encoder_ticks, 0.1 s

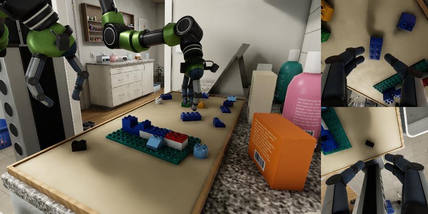R joints 12 -9 123 41 -106 107, 400 -220 145, 0 -1 -100, -27 -96 0, 43, tips 0 -31 145, 12 30 147, -12 29 147. L joints -8 14 83 27 -71 132, 589 110 72, -2 4 -100, 61 -79 -4, 43, tips 0 31 145, 12 -29 147, -12 -30 147. Torso joints 803. Base. Camera 793 -477 251, -46 84 -30, 88 48 0
2190,1941,3444,2520,847,3270,43,0,-31,145,12,30,147,-12,29,147,1961,2210,2997,2352,1241,3551,43,0,31,145,12,-29,147,-12,-30,147,803,0,0,2048

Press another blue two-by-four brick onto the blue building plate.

2168,1962,3417,2493,890,3324,44,0,-31,146,12,30,147,-12,30,147,1962,2211,2953,2362,1277,3531,42,0,30,146,12,-29,147,-12,-29,147,803,0,0,2048
